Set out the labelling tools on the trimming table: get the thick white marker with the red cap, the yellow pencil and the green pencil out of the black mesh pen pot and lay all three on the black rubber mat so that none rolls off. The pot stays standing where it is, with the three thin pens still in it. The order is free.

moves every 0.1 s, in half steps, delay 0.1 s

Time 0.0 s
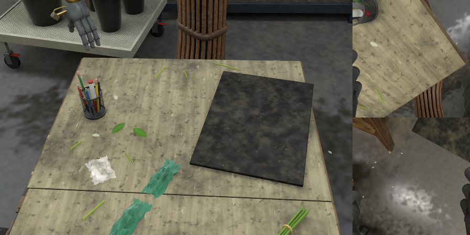C543 R332706679506593465408491462126t500425645i523574647m500574647r477574647e391687747 L409706586500600500435500576126t500576645i523426647m500426647r477426647e471676638

hold
Li500498499r500498499
Li500490495r500490495
Li500486493r500486493
Li500480489r500480489
Li500485491r500485491
Li500487491r500487491
Li500491492r500491492
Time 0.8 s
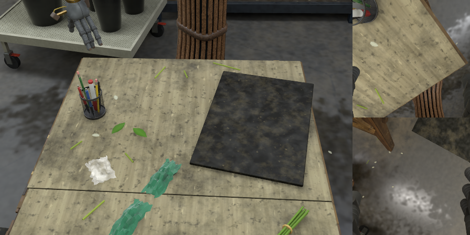C543 R332706679506593465408491462126t500425645i523574647m500574647r477574647e391687747 L409706586500600500435500576126t500576645i523407637m500426647r477407637e471676638

hold
Lt500499500m500501500
L502498500498504500500t500491500m500509500
L502498498496510502500t500488500m500512500
R502498500 L504498496494518504500t500489500i500499500m500511500r500499500
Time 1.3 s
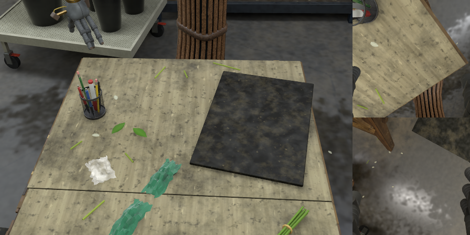C543 R331706679506593465408491462126t500425645i523574647m500574647r477574647e391687747 L409706586500600499436500577126t500574645i523398629m500429647r477398629e471676639

L506498494492524503500t500491499m500511499
L508496493490532503500t500492500m500511500
L510496493486540503500t500493500m500511500
L511494491484544503500t500494500m500512500
L511494491484544503500t500493500m500512500
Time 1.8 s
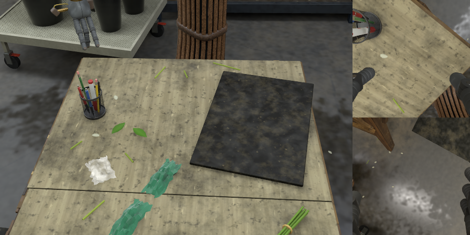C543 R332706679506593465408491462126t500425645i523574647m500574647r477574647e391687747 L410706584495599491459506591094t500559645i523397629m500447647r477397629e473681640

L511496491482544501500t500493499m500512500
L511496491482544499500t500492499m500505500
L511494491482544497500t500491500m500505500
L511496491480544497500t500491500m500503500
L511496491480542495500t500490500m500503500
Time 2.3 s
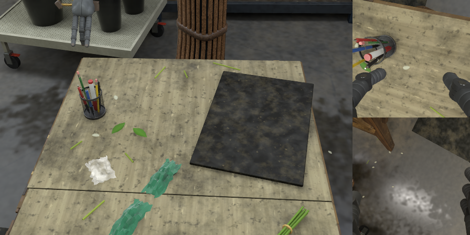C543 R332706679506593465408491462126t500425645i523574647m500574647r477574647e391687747 L413704581489597478500522597072t500550645i523397629m500460647r477397629e478687643

L511496491478542495500t500502500
L511496491478542493500t500494500i500502502m500515498r500502502
L511496491479540491500t500496500i500501500m500501500r500501500
L509496491481536491500t500496500
L506496492482532493500t500498499i500499499m500498500r500499499
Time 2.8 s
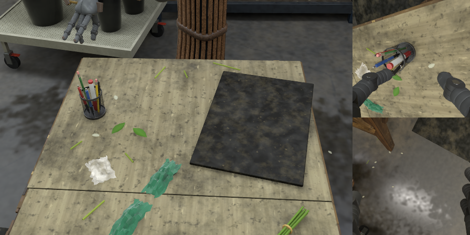C543 R332706679506593465408491462126t500425645i523574647m500574647r477574647e391687747 L416703578483592464539539583055t500542645i523398630m500470646r477398630e482693647

L506498494484526493500t500498500i500496496m500496500r500496496
L506498496490516493500i500496496m500498500r500496496
L504498498494508496500i500496496r500496496
L500498500498504500500
hold
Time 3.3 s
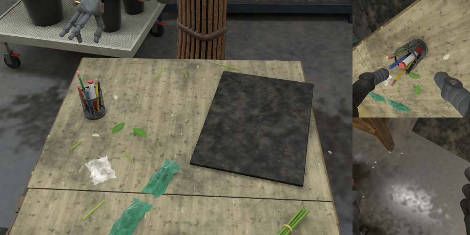C543 R332706679506593465408491462126t500425645i523574647m500574647r477574647e391687747 L417703576480588458557545568058t500539645i523401632m500464646r477401632e484696648

hold
L502500500
hold
hold
L502498500
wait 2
Lt500499500i500497497m500501500r500497497
L500500498496506496500t500491500m500509500
L498500494493512492500t500488500m500512500
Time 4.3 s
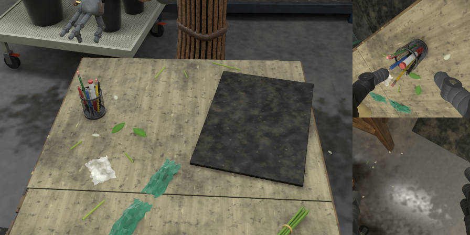C543 R332706679506593465408491462126t500425645i523574647m500574647r477574647e391687747 L417703576480588458558546567057t500539645i523400632m500464646r477400632e485696648

L497502492487520485500t500488500m500512500
L495504488483528481500t500488500m500510500
L493508486481534477500t500492498i500498498m500511497r500498498
L491510481480536475500t500497500i500496497m500503500r500496497
L491510481478538475500t500493498i500497497m500509498r500497497
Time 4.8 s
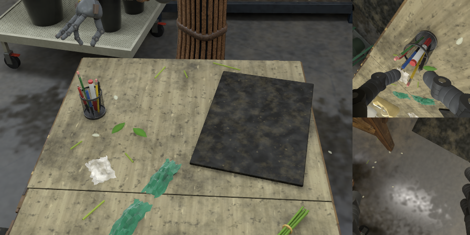C543 R332706679506593465408491462126t500425645i523574647m500574647r477574647e391687747 L416704572483585450580542544025t500524645i523401633m500481645r477401633e483696650

L493512482476540472500t500485495i500500499m500519493r500500499
L493512482476538472500t500497499i500499499m500504499r500498498
L493514482478538473500t500503501i500498498m500493502
L493516482478540473500m500487505
L493518482478540475500
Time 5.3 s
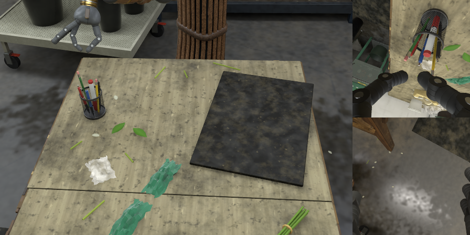C543 R332706679506593465408491462126t500425645i523574647m500574647r477574647e391687747 L413708567484577438597523503015t500519643i523399630m500486645r477398629e483697653

L493518480478538475500t500502501
L495518480478538475500
L495516484479534477500
L497514488483528481500
L497510490487520487500
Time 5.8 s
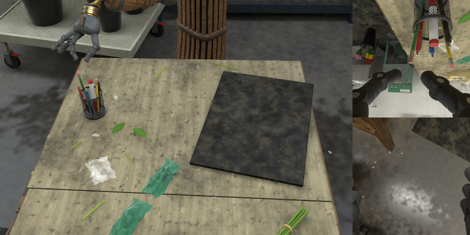C543 R332706679506593465408491462126t500425645i523574647m500574647r477574647e391687747 L411713561478568430594497467024t500522645i523398629m500480647r477397629e486700654

L498508494491514491500
hold
L500498500500502498500
L500498500
L500498500500500500500
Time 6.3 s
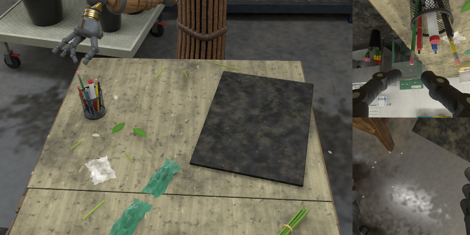C543 R332706679506593465408491462126t500425645i523574647m500574647r477574647e391687747 L411714560476566429590489459024t500522645i523398629m500480647r477397629e488701655

L502500500
L500508496
L499516490
L495524482
L495532478
L495532478
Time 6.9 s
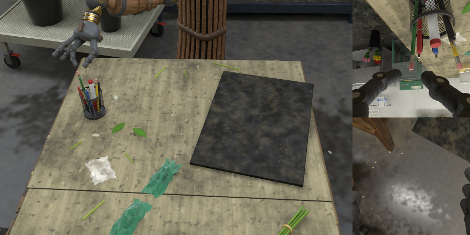C543 R332706679506593465408491462126t500425645i523574647m500574647r477574647e391687747 L410717558476566429590489459024t500522645i523398629m500480647r477397629e488700653

L495524482
L497516488
L499512492500502500500
hold
hold
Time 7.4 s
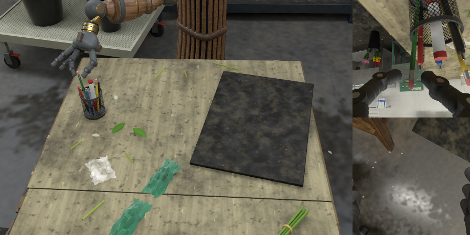C543 R332706679506593465408491462126t500425645i523574647m500574647r477574647e391687747 L409724553475566429590489458024t500522645i523398629m500480647r477397629e488699650

hold
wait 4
L498498500t500496500m500505500
hold
L498498500t500496500m500505500
Lt500496500m500506500
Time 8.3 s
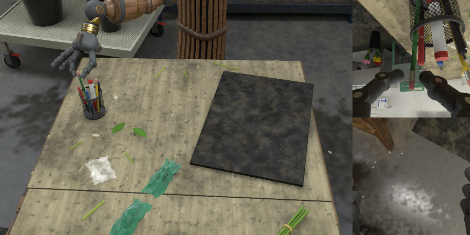C543 R332706679506593465408491462126t500425645i523574647m500574647r477574647e391687747 L409724553475566429590489458017t500519645i523398629m500484647r477397629e487698650

Lt500496500m500505500
Lt500496500m500506500
Lt500496501m500506500
Lt500496501m500506500
Lt500495500m500506499
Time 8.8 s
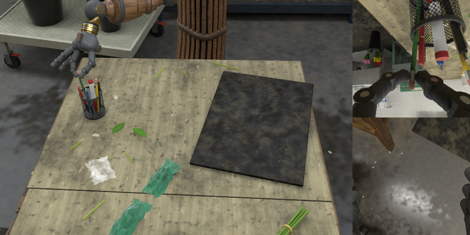C543 R332706679506593465408491462126t500425645i523574647m500574647r477574647e391687747 L409724553475566429590489458006t500514645i523398629m500491647r477397629e487698650

Lt500497498i500500501m500505497r500501501
Lt500495497i500503503m500510495r500505504
Lt500492496i500506505m500514493r500506505
Li500506505m500513494r500506505
Lt500491496i500506505m500513494r500506505
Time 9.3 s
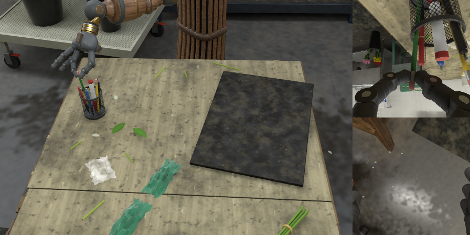C543 R332706679506593465408491462126t500425645i523574647m500574647r477574647e391687747 L409724553475566429590489458003t500513645i523401632m500492647r477402633e487698650

Li500506505r500506505
L500488502i500507505r500507505
L498472502t500492497i500507505r500507504
L494450504i500507504r500506504
L490430503i500506504r500506504
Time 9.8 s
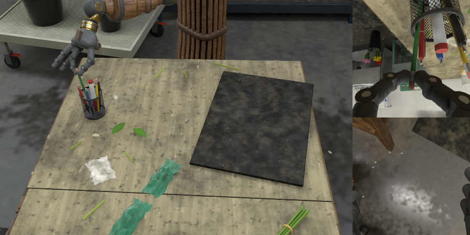C543 R332706679506593465408491462126t500425645i523574647m500574647r477574647e391687747 L408720553475566429590489458002t500513645i523410639m500492647r477412640e487698650

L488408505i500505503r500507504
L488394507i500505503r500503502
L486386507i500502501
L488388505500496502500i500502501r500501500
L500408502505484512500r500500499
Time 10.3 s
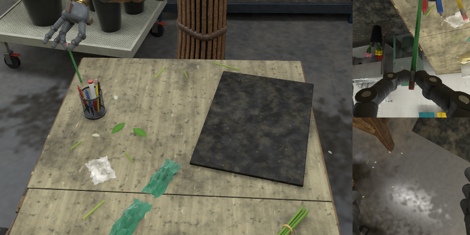C543 R332706679506593465408491462126t500425645i523574647m500574647r477574647e391687747 L405693555475566429590489458002t500513645i523417643m500492647r477416643e480692647

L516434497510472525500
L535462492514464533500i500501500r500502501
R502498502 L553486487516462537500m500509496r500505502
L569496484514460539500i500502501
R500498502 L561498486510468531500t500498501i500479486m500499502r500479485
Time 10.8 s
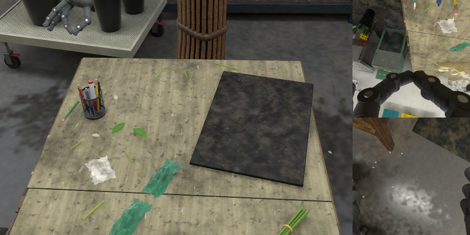C543 R332706679506593465408491462126t500425645i523574647m500574647r477574647e391687747 L414680553478567429597519487000t500510644i523418644m500497645r477420644e480687642

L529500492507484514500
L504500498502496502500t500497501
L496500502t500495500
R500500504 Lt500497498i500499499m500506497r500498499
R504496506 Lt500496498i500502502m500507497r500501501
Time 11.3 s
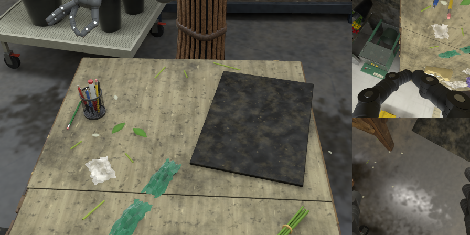C543 R331707679506593465408491462126t500425645i523574647m500574647r477574647e391687747 L418681551479568430596528498000t500509646i523398630m500494647r477398629e485689639

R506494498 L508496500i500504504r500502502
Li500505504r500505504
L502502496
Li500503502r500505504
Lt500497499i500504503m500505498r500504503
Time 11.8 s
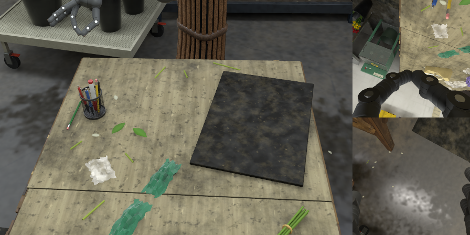C543 R332706679506593465408491462126t500425645i523574647m500574647r477574647e391687747 L419681551479568430596528499000t500509645i523404634m500495647r477402633e485690639

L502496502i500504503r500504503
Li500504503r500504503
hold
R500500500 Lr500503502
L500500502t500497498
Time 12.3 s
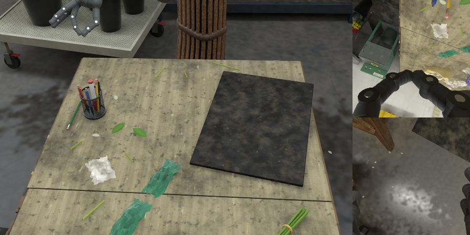C543 R332706679506593465408491462126t500425645i523574647m500574647r477574647e391687747 L420681551479568429596528499000t500509645i523408638m500495647r477407637e485690639

L500498504
R502498502 Lt500499499m500503499
R500500502 L496500502t500511504i500498498m500490504r500498499
Lt500532508i500494495m500475506r500494496
Lt500554504i500491493m500451505r500492494
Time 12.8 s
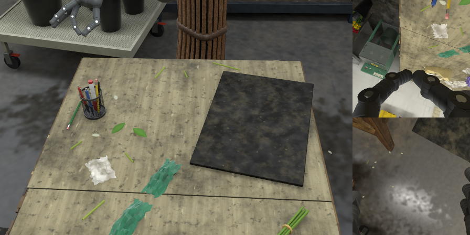C543 R332706680506593465408491462126t500425645i523574647m500574647r477574647e391687747 L419681551479568429596528498004t500513646i523408637m500491649r477408637e485690639

Lt500553499i500491493m500439497r500491493
Lt500537495m500455494
Lt500524493i500497497m500473493
R502498498 L504498500t500514495m500490496
Lt500510496i500499499
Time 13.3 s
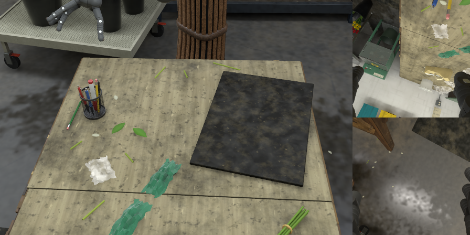C543 R331706680506593465408491462126t500425645i523574647m500574647r477574647e391687747 L419681551479568430596528498123t500570647i523398630m500429648r477398630e485690639

R500502498 L502502500
R500512500e500512500 L500512500e500514500
R500528502e500530500 L500528500t500501500e498530500
R500538502e500540500 L500538500e498540500
R500534500e500538500 L500534500t500499500e498536500
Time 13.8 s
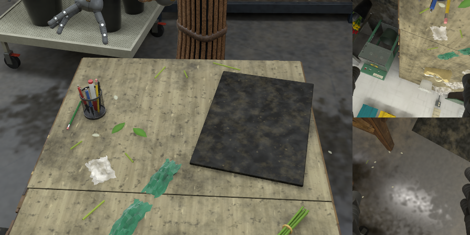C543 R332711679506593465408491462126t500425645i523574647m500574647r477574647e391690747 L420685551479568429596528499126t500577645i523397629m500426647r477398630e485693639

R500522500e500526500 L500522500e500524500
hold
R504498502 L504496504
L504498500
R500502496
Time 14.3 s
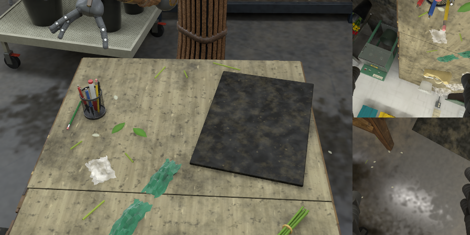C543 R332715680506593465408491462126t500425645i523574647m500574647r477574647e391695747 L419689552479568429596528498126t500576645i523397629m500426647r477398630e485698639

hold
L498504502t500493500m500507500
L496506508t500487500m500512500
L491512515502502498500m500512500
R500498504 L485520521t500490500m500511500
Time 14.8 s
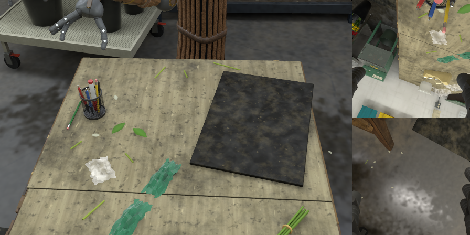C543 R332715679506593465408491462126t500425645i523574647m500574647r477574647e391695747 L419691552479568430596528498114t500567645i523397629m500435647r477398630e485699640

R500500502 L479528523502502498500t500492500m500511500
L476532525504502498500t500494500m500511500
L476534527504502496500t500494500m500511500
L478534527504504496500t500494499m500511497
L478536527504504498500t500493499m500511493
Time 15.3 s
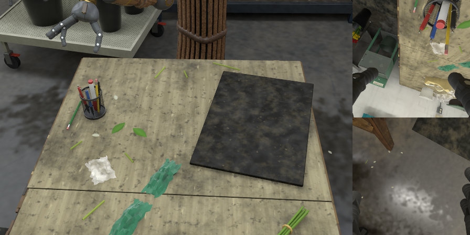C543 R332715679506593465408491462126t500425645i523574647m500574647r477574647e391695747 L413699559479571433597526497088t500557645i523397629m500451647r477398630e481701645

L478538527504502498500t500492500m500512488
L478538525504502496500t500491499m500512486
L479538523504504496500t500491496m500511490
L479540521504504496500t500490493m500511495
L481542519504504496500t500491490m500510498
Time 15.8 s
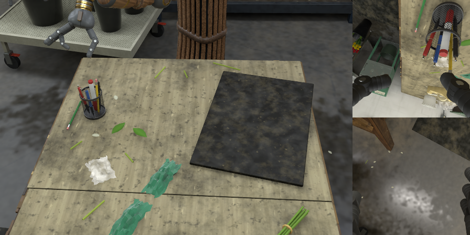C543 R332715679506593465408491462126t500425645i523574647m500574647r477574647e391695747 L407710565479574436597523495057t500545643i523397629m500470631r477398630e479702652

L483542519504504498500t500487487m500511500
L483544515504504498500t500489490m500505500
R502498502 L485544513504504496500t500491493m500505500
L487546509506504496500t500494498
L486548507506504496500t500495500m500502500
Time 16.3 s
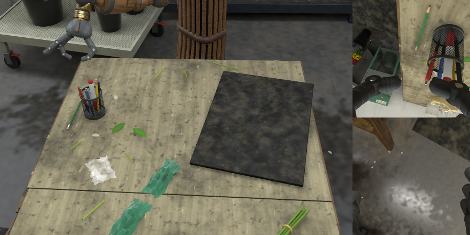C543 R332715679506593465408491462126t500425645i523574647m500574647r477574647e391695747 L402722570480577440598520493030t500529628i523397629m500481631r477398630e478703655

L486548501506504496500t500493501
L490548497506504496500t500493500
L496548494504504496500
L499548492504504496500t500495500
L501546488506504496500t500500499i500501501m500503498r500501501
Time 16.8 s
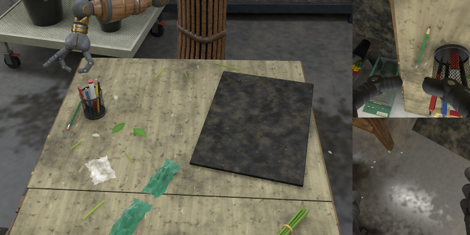C543 R331715679506593465408491462126t500425645i523574647m500574647r477574647e391695747 L399736569481581445598516490021t500522629i523397629m500482631r477398630e477702654

L503546482506504496500t500499500i500500501m500501500r500499500
L503546480504504496500t500500499m500502499
L503544482504504496500t500498500m500499501
L505540484504504498500
L505530484504504498500i500499499
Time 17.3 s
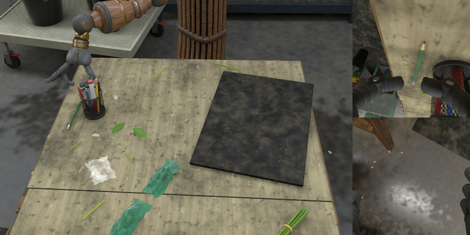C543 R332715679506593465408491462126t500425645i523574647m500574647r477574647e391695747 L399749564482585450598513487019t500520629i523399630m500484630r477398630e477699648

L505524488i500498498
L503518490502502498500
L504514496
L504506498
R500498498 L502502496
